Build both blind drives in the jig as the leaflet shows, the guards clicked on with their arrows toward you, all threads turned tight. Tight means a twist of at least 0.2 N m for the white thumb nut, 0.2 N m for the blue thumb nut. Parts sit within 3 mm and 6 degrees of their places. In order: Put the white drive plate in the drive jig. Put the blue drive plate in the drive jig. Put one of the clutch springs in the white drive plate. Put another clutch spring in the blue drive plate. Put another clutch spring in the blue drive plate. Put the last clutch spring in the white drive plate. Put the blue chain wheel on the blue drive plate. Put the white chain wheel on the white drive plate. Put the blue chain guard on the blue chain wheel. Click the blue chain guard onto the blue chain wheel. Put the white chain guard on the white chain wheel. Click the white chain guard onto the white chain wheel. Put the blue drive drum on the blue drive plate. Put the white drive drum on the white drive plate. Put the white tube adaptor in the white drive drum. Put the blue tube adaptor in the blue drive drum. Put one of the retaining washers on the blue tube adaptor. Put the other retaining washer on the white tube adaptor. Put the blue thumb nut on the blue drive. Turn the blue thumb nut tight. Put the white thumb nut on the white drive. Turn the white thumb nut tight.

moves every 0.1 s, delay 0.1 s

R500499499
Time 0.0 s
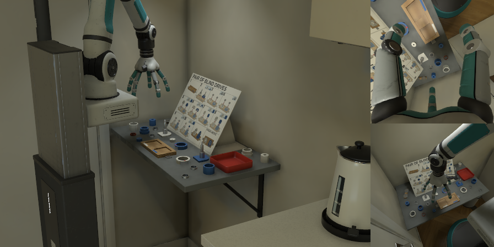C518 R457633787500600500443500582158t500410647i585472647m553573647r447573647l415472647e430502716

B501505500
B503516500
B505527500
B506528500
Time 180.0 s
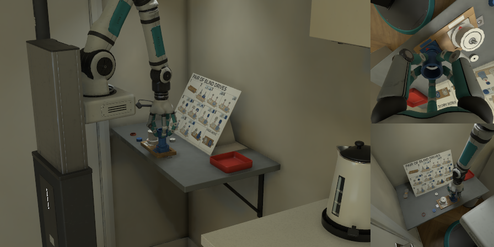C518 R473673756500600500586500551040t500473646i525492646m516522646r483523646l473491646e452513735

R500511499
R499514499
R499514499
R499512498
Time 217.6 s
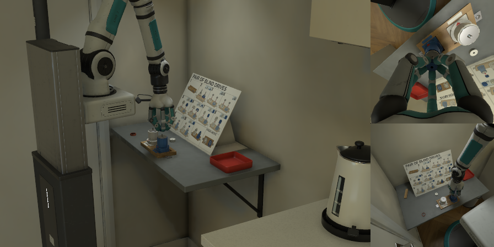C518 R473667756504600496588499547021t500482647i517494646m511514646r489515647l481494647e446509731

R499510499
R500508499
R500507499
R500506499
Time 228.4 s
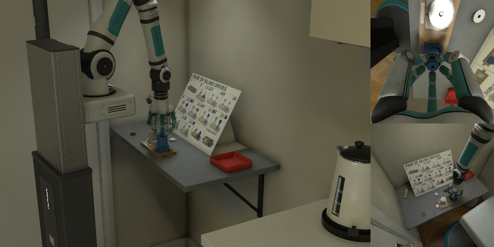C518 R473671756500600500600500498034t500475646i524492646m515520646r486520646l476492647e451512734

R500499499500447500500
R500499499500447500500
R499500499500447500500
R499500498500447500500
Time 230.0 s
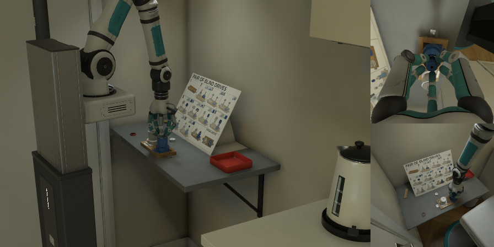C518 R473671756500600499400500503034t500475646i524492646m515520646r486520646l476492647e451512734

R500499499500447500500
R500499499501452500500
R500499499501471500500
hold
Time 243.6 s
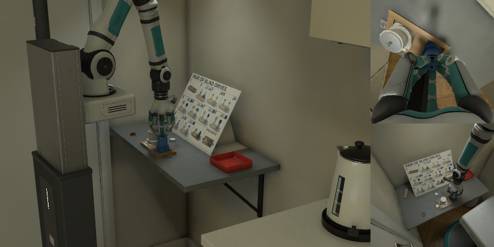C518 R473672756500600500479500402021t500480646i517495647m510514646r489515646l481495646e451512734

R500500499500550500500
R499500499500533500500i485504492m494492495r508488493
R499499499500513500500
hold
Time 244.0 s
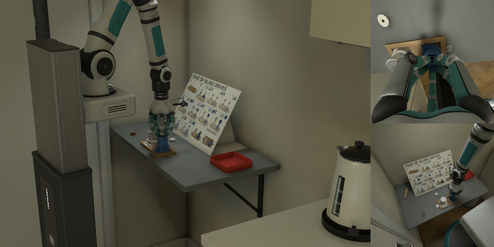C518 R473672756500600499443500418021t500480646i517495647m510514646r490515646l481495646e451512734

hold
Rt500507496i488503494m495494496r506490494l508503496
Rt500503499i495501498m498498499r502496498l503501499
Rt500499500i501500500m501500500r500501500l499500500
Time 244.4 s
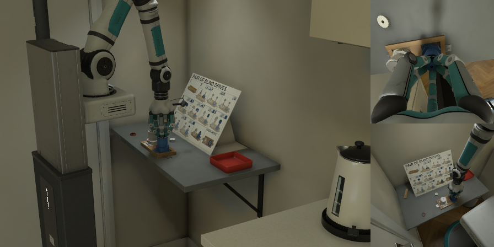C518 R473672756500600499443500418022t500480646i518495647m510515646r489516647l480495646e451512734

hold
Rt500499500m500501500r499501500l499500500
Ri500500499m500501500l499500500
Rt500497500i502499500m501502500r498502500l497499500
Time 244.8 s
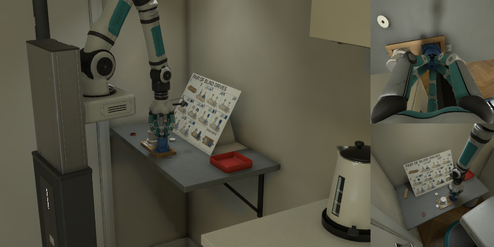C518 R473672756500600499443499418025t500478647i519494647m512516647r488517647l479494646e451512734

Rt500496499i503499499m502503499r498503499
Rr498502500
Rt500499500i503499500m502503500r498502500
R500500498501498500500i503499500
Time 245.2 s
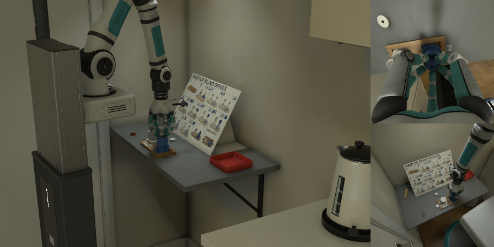C518 R473672756500600499443499418032t500475646i522494646m513519646r487519646l477493646e451512734

R500500498501481500500l500499500
R500499498500460500500i501499500
R500499499500450500500
R500499499500448500500
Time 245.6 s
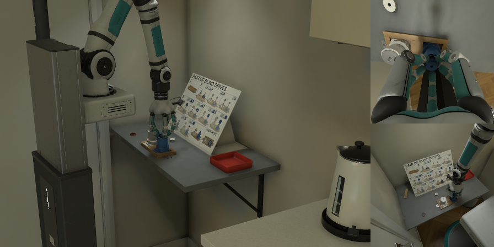C518 R473672756500600500497500400033t500475646i524493646m514520646r486520647l477493646e451512734

R500499499500447500500
R500499499500447500500
R500500499500447500500
R499500498500447500500
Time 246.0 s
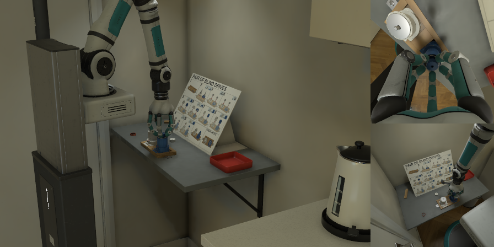C518 R473672756500600500561499421033t500475646i524492646m514520646r486520647l477493646e451512734

R499499498500447500500
R500499499500447500500
R500499499500447500500
R500500499500447500500
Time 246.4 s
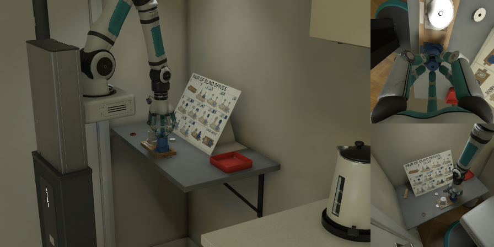C518 R473672756501600500600499497033t500475646i524492646m514520646r486520647l477493646e451512734

R500500498500447501500
R500499498500448501500
R500499499500448500500
R500499499500447500500
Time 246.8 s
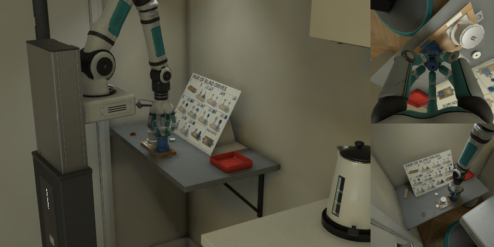C518 R473672756500600500580500560033t500475646i524492646m514520646r486520647l477493646e451512734

R500499499500447500500
R500499498500447500500
R499500498500447500500
R499500499500447500500
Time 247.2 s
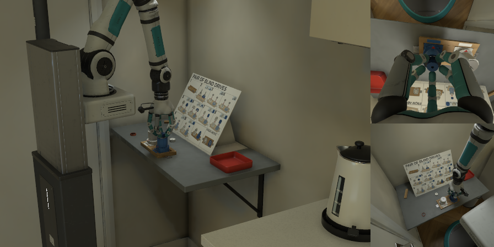C518 R473672756500600500514500599033t500475646i524492646m514520646r486520647l477493646e451512734

R500499499500447500500
R500499499500447500500
R500499498500447500500
R500500498500447500500
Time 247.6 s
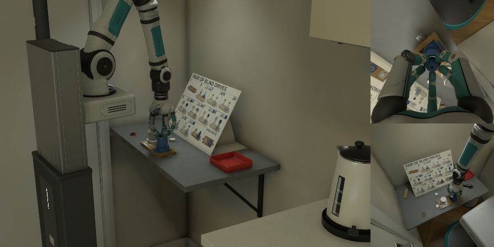C518 R473672756500600500440500580033t500475646i524492646m514520646r486520647l477493646e451512734

R500500499500447500500
R500499499500447500500
R500499499500448500500
R500499498500448500500
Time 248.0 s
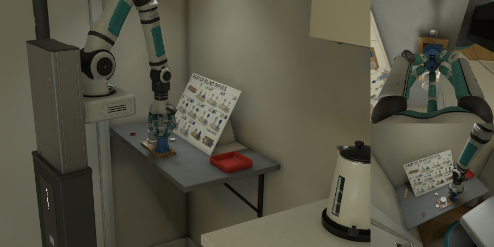C518 R473672756500600500401500515033t500475646i524492646m514520646r486520647l477493646e451512734

R499499498500447501500
R499499499500450501500
R500500499501469500500
R500500499501489500500
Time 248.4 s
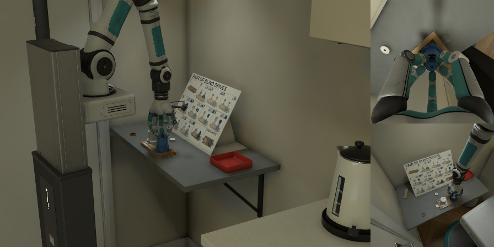C518 R473672756500600500413500452033t500475646i524492646m514520646r486520647l477493646e451512734

R500499498
R500499498500500500500
hold
hold
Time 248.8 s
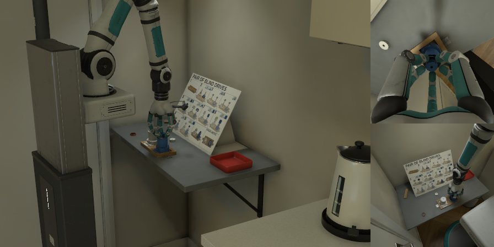C518 R473672756500600500413499450033t500475646i524492646m514520646r486520647l477493646e451512734

R500499499t500501500i499500500m500499500r501498500l501500500
Rt500505500i496501500m498496500r503496500l504501500
hold
Rt500505500i495502500m497496500r503496500l504501500
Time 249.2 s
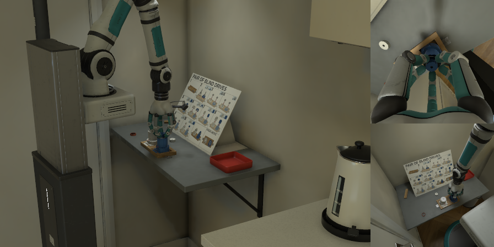C518 R473672756500600500413500450026t500479647i521493647m513517646r488517647l479493647e451512734

Rt500501500i495502500m497496500r503496500l505502500
Rt500499500i495502500m497497500r500499500l500501500
Rt500501499i499500499m499500499r501498499l501500499
Rt500505498i495501497m497497497r503495497l506502497
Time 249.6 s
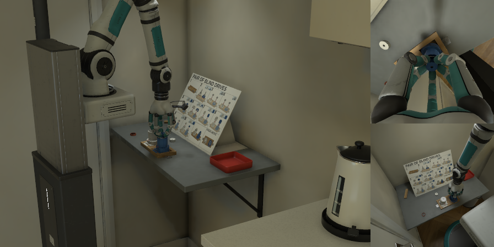C518 R473672756500600500413500450024t500479647i519494647m511515647r488516647l480493647e451512734

Rt500508497i491503495m495493495r506491495l510503495
hold
R499499499500504500500
R499499498500522500500
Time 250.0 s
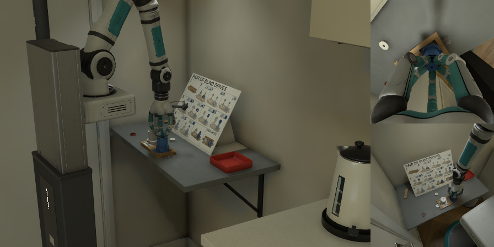C518 R473672756500600500412499452022t500480647i518494646m511514646r489515647l481494646e451512734

R500499498500541500500l508503496
R500499499500550500500t500507497l509503496
R500499499500552500500t500508496i491503495m494493495r506491494l510504495
R499499498500553500500t500509496i489504494m493492495r507489494l511504494
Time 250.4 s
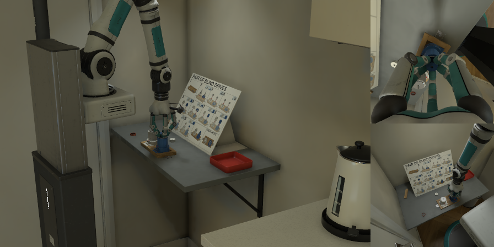C518 R473672756500600500401500517021t500480647i518494646m511514646r490516647l481494646e451512734

R499499498500553500500m493491495r507489493l512504494
R500499499500553500500
R500499499500553500500m493491494r507488493
R500499498500553500500
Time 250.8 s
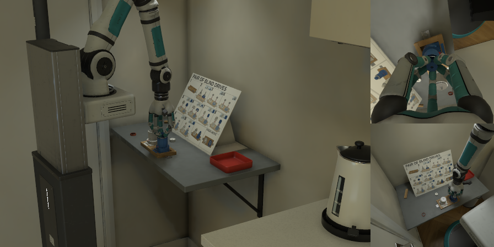C518 R473672756500600500442500582021t500481647i518495646m511514646r490516646l481494646e451512734

R500499498500553500500
R499499498500553500500
R499500499500553500500
R500500498500553500500
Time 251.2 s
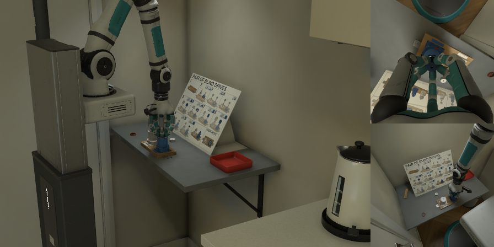C518 R473672756500600500526500597021t500481647i518495646m511514646r490516646l482494646e451512734

R500499498500553500500
R499499498500553500500
R499500498500553500500
R500500498500553500500
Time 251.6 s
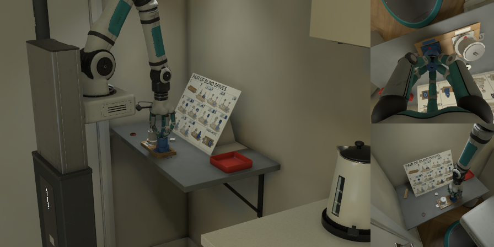C518 R473672756500600500581500558021t500481647i518495646m511514646r490516646l482494646e451512734

R500500498500553500500
R499500498500553500500
R499499498501553500500t500509495i489505494m492492495r506488493
R499499498501553500500
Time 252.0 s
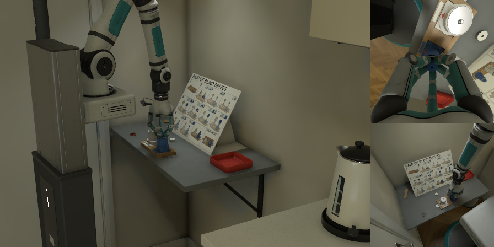C518 R473672756500600500599500484021t500481647i518495646m511514646r490516646l482494646e451512734

R500500499500553500500
R500500499500553500500
R500500498500553500500
R499499498500553500500
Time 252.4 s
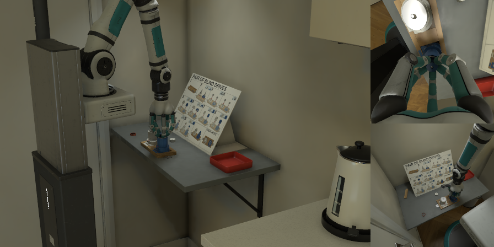C518 R473672756500600500559500419021t500481646i518495646m511515646r490516647l482494646e451512734

R499499498500553500500
R499500499500553500500
R500500499500553500500
R500500499500553500500
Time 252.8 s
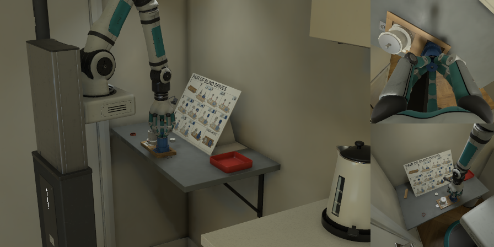C518 R473672756500600500475500403021t500481646i518495646m511515646r490516646l482494646e451512735

R499499498500548500500
R499499498500529500500
Rt501509495i490503494m493491494l511505494
R500500499500502500500t501508496i491503496m494492495r505490494l509504495
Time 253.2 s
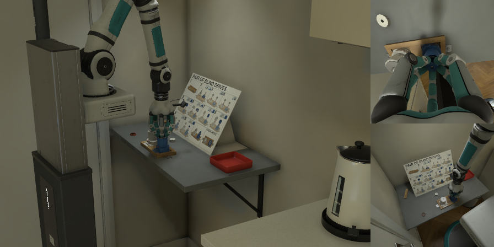C518 R473672756500600500443499418021t500481646i518495646m511515646r490516647l482494646e451512734

Rt501506497i493502497m495494496r504491495l507504496
Rt501507497
Rt501505497i495502497m496496497r503493496l506503497
Rt500502499i498501499m499499499r501498499l502501499
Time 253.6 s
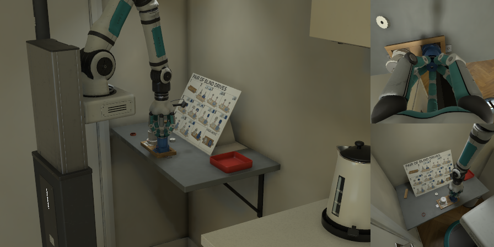C518 R473672756500600499442499418022t500481646i518495646m511515646r490516646l481494646e451513735

Rt500500499i500500499m500501500r500501500l500499500
R499499498t500499500i501500500l499500500
Rm500501500r499501500l499500500
Rt500499500i501500500m501501500l499500500
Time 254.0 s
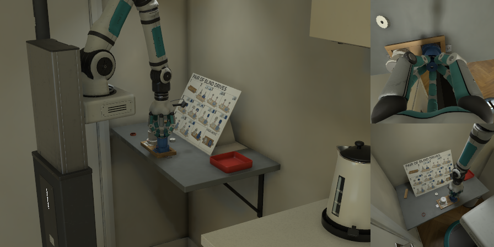C518 R473672756500600499442499418025t500479646i520494646m512516646r489517647l480494647e451512734

Rt500497500i503499500m502503500r498502500l497499500
Rt500496500i504499500r498502500l497499500
Ri503499500r498502500
Rt500499500m501502500r498502500
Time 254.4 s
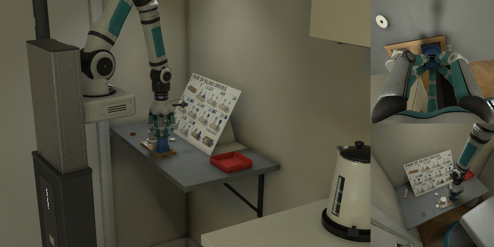C518 R473672756500600499442499418031t500475646i523493646m513518646r487519647l477493647e451512735

R500499499501495500500i501499500
R500499499501476500500m501501500
R500499499500457500500
R500499499500448500500
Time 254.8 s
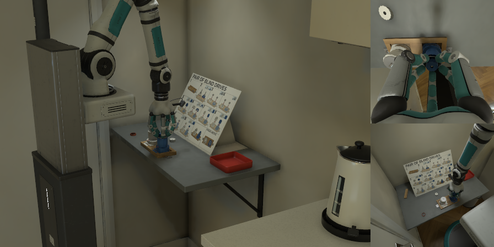C518 R473672756500600500472500404033t500475646i524493646m514520646r486520647l477493647e451512734

R500499499500447500500m500501500
R500499498500447500500
R500499498501447500500
R500500499501447500500
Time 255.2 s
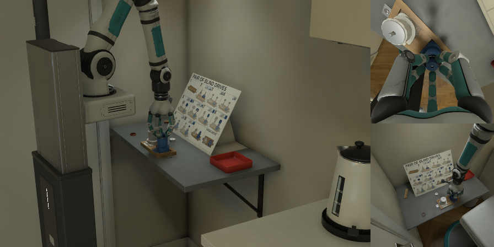C518 R473672756500600500548500412033t500475646i524492646m514520646r486520647l477493647e451512734

R500500499500447500500
R500499499500447500500
R500499499500447500500
R499499498500447500500
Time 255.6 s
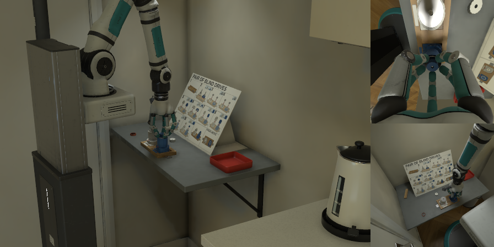C518 R473672756500600500596500472033t500475646i524492646m514520646r486520647l477493647e451512734

R499499498500447500500
R500499499500447500500
R500499499500447500500
R500499499500447500500
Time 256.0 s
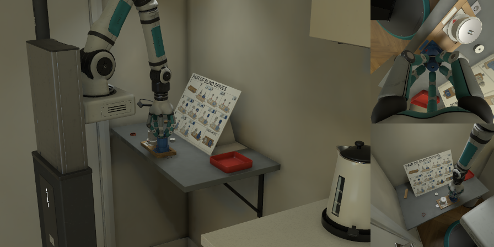C518 R473672756500600500588500548033t500475646i524492646m514520646r486520647l477493647e451512734

R500499498500447500500
R500499498500447500500
R500499499500447500500
R500499499500447500500
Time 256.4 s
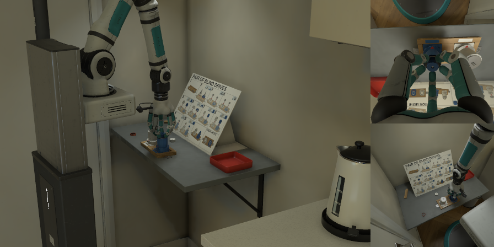C518 R473672756500600500528500596033t500475646i524492646m514520646r486520647l477493647e451512734

R500500499500447500500
R499500498500452500500
R499499499500471500500
R500499499
